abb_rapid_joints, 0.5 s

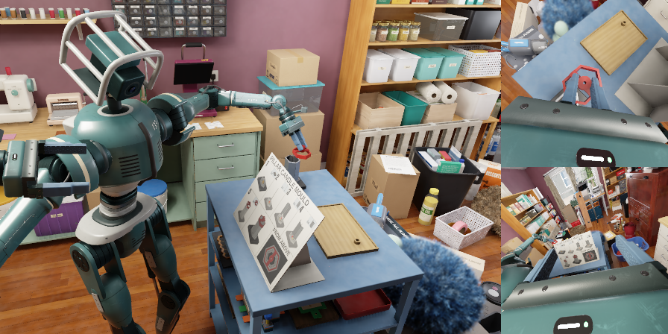R joints 23 65 48 115 -55 87 3, 312 -344 555, 60 78 -17, 76 -62 -17, 110. L joints 109 106 -106 85 -74 58 -34, 396 631 220, 62 -10 -78, -16 -99 0, 23. Torso joints 488. Base. Camera 895 -743 927, -41 77 -49, 87 49 4
T_ROB_R: MoveAbsJ [23.2,64.9,48.4,115.1,-55.1,86.7,2.5], vmax, fine, tool0;
T_ROB_R: g_MoveTo 110.0;
T_ROB_L: MoveAbsJ [108.6,105.5,-106.4,85.4,-74.2,57.6,-34.4], vmax, fine, tool0;
T_ROB_L: g_MoveTo 22.8;
Set_torso [488.4];
Set_base [0.0,0.0,0.0];

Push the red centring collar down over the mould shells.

T_ROB_R: MoveAbsJ [23.2,64.8,48.4,115.1,-55.1,86.8,2.5], vmax, fine, tool0;
T_ROB_L: MoveAbsJ [110.5,111.2,-109.0,80.8,-70.5,59.6,-45.8], vmax, fine, tool0;
T_ROB_L: g_MoveTo 0.0;
